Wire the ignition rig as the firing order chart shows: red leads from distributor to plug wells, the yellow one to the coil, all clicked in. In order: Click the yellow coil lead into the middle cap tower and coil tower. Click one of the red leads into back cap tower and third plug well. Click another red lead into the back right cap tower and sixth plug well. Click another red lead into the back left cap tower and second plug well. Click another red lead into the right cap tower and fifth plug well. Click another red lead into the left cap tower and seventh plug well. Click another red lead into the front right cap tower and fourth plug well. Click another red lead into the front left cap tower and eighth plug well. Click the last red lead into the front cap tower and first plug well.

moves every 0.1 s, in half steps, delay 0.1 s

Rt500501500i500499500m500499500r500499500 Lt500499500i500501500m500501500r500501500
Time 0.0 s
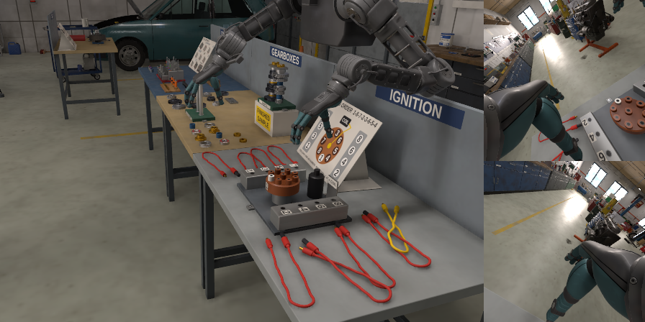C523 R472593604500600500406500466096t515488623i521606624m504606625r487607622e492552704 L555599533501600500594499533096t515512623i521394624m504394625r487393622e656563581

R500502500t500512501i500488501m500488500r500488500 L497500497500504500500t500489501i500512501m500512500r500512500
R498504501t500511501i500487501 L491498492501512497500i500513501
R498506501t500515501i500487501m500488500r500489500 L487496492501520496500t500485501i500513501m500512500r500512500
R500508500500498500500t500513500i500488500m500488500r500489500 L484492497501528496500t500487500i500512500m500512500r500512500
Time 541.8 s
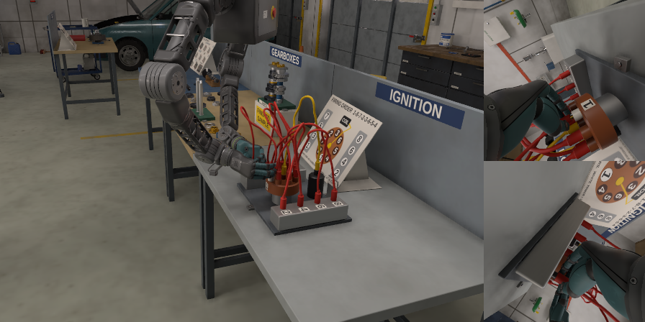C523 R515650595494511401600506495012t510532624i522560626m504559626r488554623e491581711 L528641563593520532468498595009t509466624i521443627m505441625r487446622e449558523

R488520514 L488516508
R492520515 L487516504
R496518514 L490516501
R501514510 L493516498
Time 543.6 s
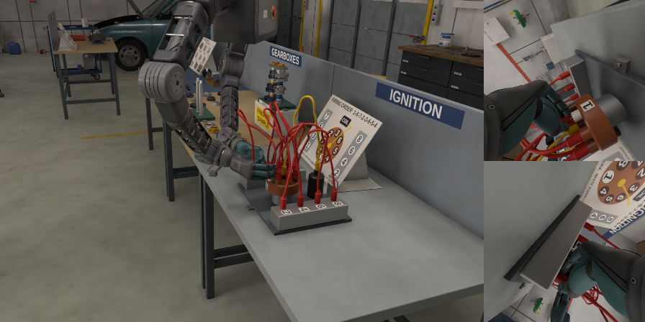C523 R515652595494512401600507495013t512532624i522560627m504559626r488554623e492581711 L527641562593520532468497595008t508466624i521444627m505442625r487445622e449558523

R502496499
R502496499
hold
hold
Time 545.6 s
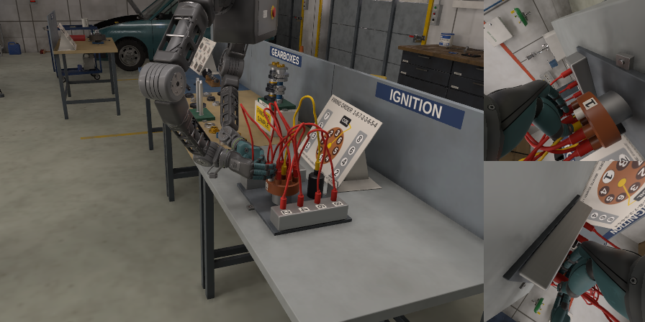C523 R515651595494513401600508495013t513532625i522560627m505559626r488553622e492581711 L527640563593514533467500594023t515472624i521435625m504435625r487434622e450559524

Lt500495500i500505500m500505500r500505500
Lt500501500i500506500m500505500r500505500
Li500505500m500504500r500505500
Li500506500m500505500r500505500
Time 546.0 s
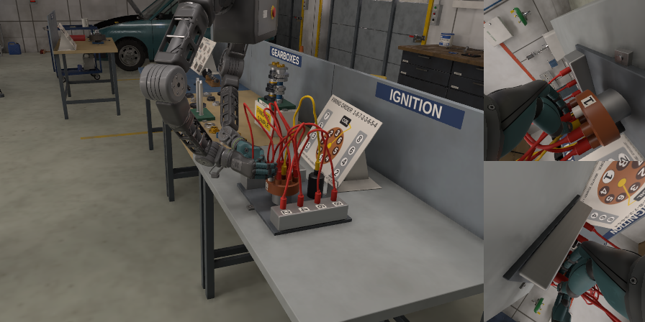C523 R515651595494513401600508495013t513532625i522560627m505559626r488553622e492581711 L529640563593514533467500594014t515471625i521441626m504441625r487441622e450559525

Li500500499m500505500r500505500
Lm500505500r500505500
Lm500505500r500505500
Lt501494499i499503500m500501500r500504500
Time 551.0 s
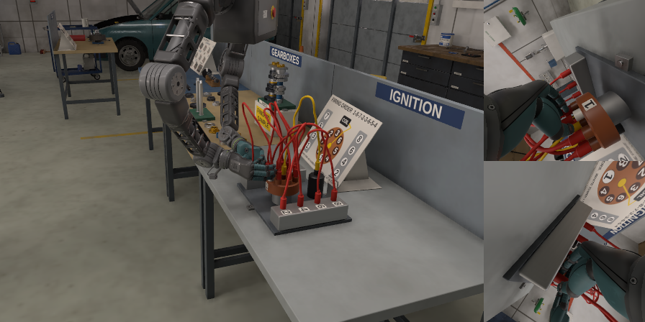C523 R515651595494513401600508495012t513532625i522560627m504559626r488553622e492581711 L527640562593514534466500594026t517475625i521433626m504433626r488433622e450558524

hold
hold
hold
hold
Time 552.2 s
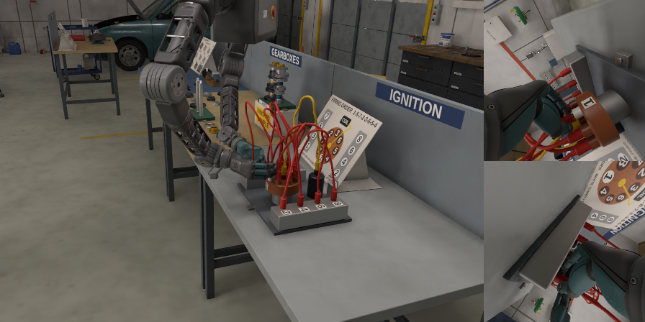C523 R515651595494513401600508495012t513532625i522560627m504559626r488553622e492581711 L528640563593514534466500594014t515471625i521441626m504443626r488445622e450559524

Lt502477493i499513496m501505497
Lt503472490i499517494m501508497
Lt503473490
L501502497504500501500t504467485i498521491m500510495r500502499
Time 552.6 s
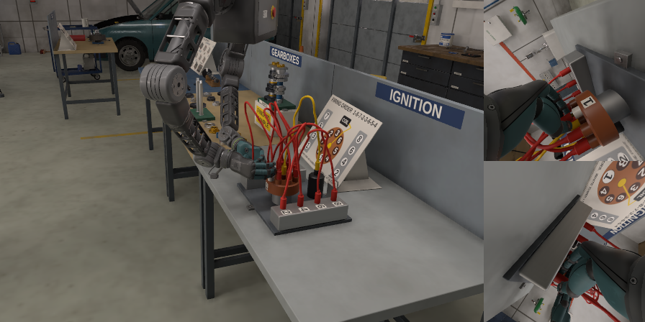C523 R515651595494513401600508495012t513532625i522560627m504559626r488553622e492581711 L528640563593514534466500594010t515467624i522442626m504442625r488446622e450559524

L503504495509500503500t504465483i497522490m500511494
L503508495509500503500i499523490
L501512496t505465483m501511495
L496518501t505464483m501512495r501506497
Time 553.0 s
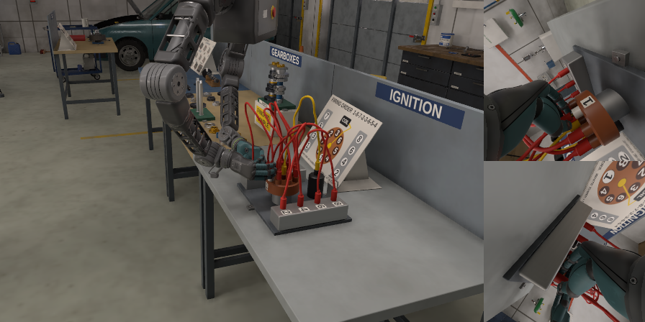C523 R515651595494513401600508495012t513532625i522560627m504559626r488553622e492581711 L528640563593513534466495594009t514467624i523443626m504442625r487446622e450558524

L496518501
L496520501
L496520501
Lt507463483i500524490
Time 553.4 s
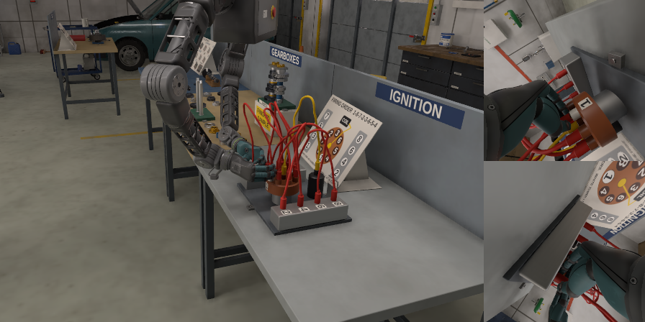C523 R515651595494513401600508495012t513532625i522560627m504559626r488553622e492581711 L528642563593513534466495594009t513467624i519442626m504443625r487448621e451560525

L497514499
hold
Lt507462482i500524489m501513494
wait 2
L500508500
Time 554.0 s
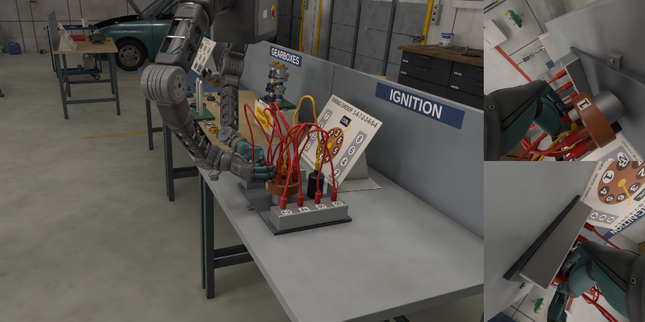C523 R515651595494513401600508495012t513532625i522560627m504559626r488553622e492581711 L528642563593512534466495594009t512467624i521443626m504444626r487448621e451560525

L502504499
L503500497
L503496497
L505496496
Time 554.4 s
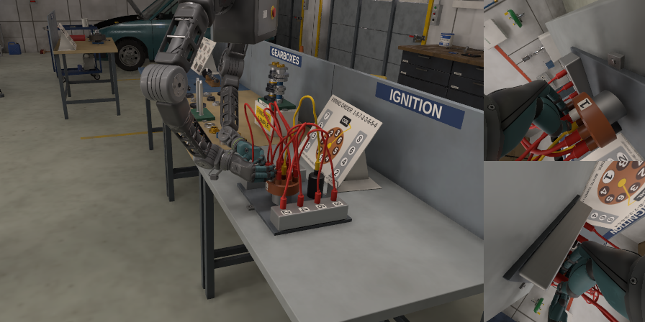C523 R515651595494513401600508495012t513532625i522560627m504559626r488553622e492581711 L528642563593513535466495594009t514468624i521443626m504444626r488448621e450559524

hold
hold
Rt506536484i497478490m500490495r500499499 Lt505465485i498521491m500510495r500502499
Rt504519493i498491496m500498498r499507500 L503498497t503481493i499507496m500500498r500493500
R503502501t502499499i500506499m500508499r500513500 Lt501501499i500490500m500489500r500486500
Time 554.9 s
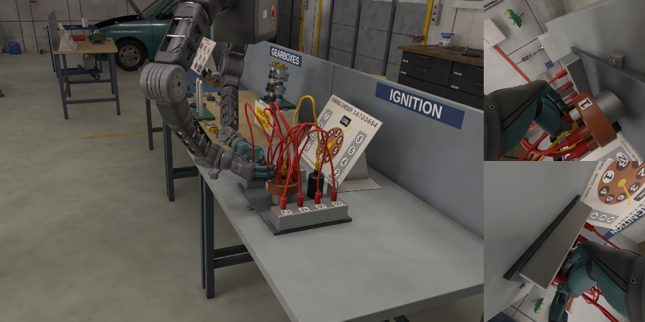C523 R515652595494513401600508495013t512532625i519560626m504559626r487554622e492581711 L528642563593514535466495594009t514468624i520443626m504444626r488448621e450559524

Rt503490500i503510499m500508499r500517500 Lt501509500i501484500r500483500
R504502501t503489500i501509499m500511499r501511499 Lt500511500i500487499m500489500
Ri501507499m500511500r500506499 Lt500510500i500493499m500493500
Rt500497500i500502500m500511500 Lt500504500m500493500
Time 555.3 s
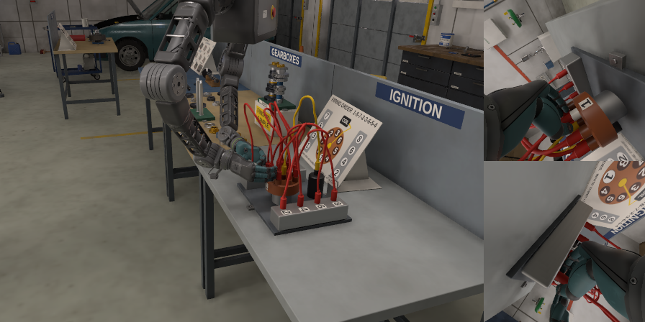C523 R514652596493513401599509494029t515524624i521570625m504565624r488570622e492581711 L528641563593514535466495594028t515476624i521431625m504434625r487431621e450559524

Rm500510501 Lt500501501m500493501r500499500
Rm500510501 L503500497t500500501i500498501
R513498502t500501500i500499500m500510501 L503498497m500494502
R515498508m500510501 L498496494
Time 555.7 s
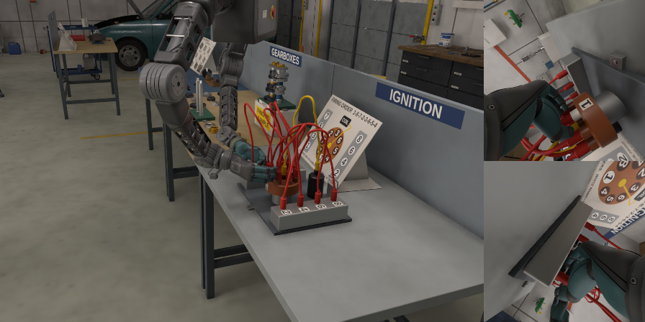C523 R513652596493513401599508494032t515523624i521571625m504568624r487571621e492581711 L527641562593514534466495594032t515477625i521430625m504430624r487429621e450558524

R516496516m500510502 L491494492
R515492527m500510502 L480494492
R512486538 L470490491i500501500m500501500
R507478553 L460486486m500503500
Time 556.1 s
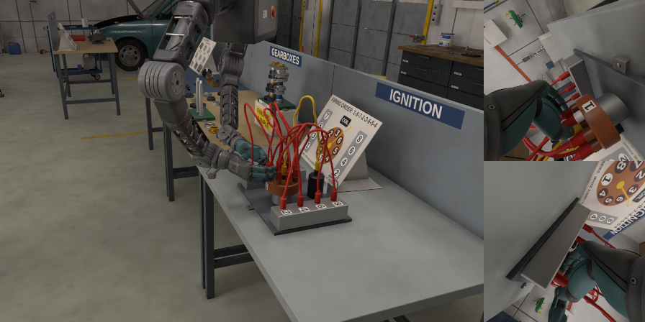C523 R514651599493513401599509494033t515523624i521571625m504572625r487571621e492580716 L524640561593514534466495594035t515477625i521428626m504426626r487429621e449556522

R502470565m500505501 L450480481
R497464575501500502500m500497500 L441474479
R499460580501498502500m500493499e488462580 L434468477497500499500
R504460577m500493499e491460575 L436462477
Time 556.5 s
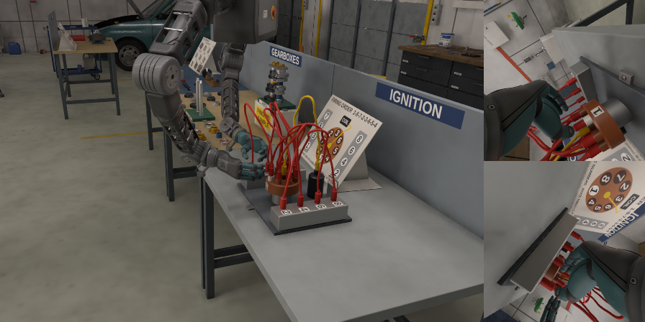C523 R515645613493514401599509494036t515523624i521571625m504577626r487571621e491574732 L514636557593514534466495594033t515477625i521429626m504429626r487429621e445549518

R507462567 L438460478
R511468547m500498500 L450464481
R510480524497500499500 L463472485502500499500
R506490506497502499500 L480480490
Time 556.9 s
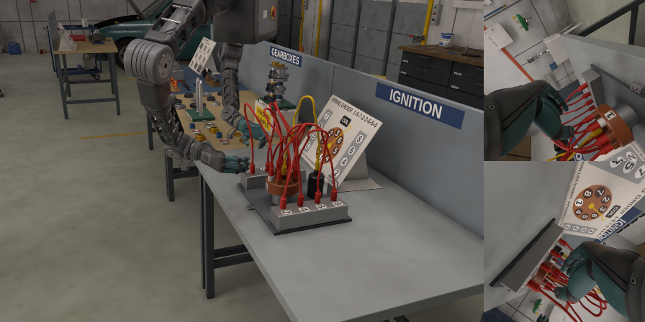C523 R516637625494514401599509495033t515523624i521571625m504571625r487571621e491568742 L502628553593514534466496594033t515477625i521429626m504429626r487429621e443541514

L490492495
hold
R499502503
L500500500
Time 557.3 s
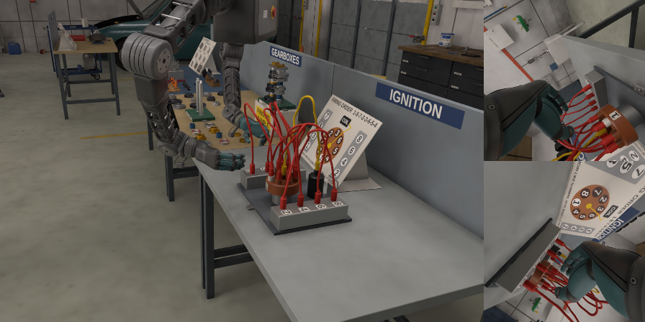C523 R517637625493513401599509494033t515523624i521571625m504571625r487571621e492568742 L500626552593514535466495594033t515477625i521429626m504429626r487429621e443540513

hold
L500500500501500502500
hold
hold
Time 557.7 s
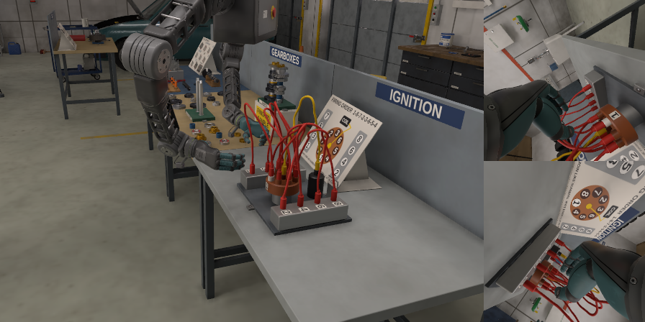C523 R517637625493513401599509494033t515523624i521571625m504571625r487571621e492568742 L500626552593514535466495594033t515477625i521429626m504429626r487429621e443540513

hold
hold
hold
hold
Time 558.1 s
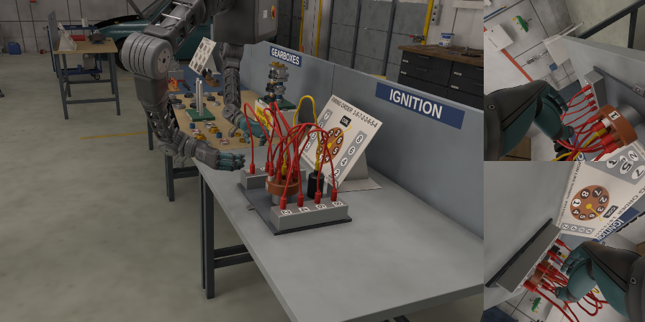C523 R517637625493513401599509494033t515523624i521571625m504571625r487571621e492568742 L500626552593514535466495594033t515477625i521429626m504429626r487429621e443540513

hold
hold
hold
hold
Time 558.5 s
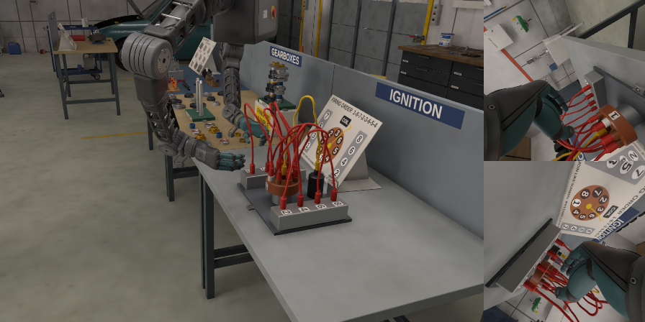C523 R517637625493513401599509494033t515523624i521571625m504571625r487571621e492568742 L500626552593514535466495594033t515477625i521429626m504429626r487429621e443540513

done
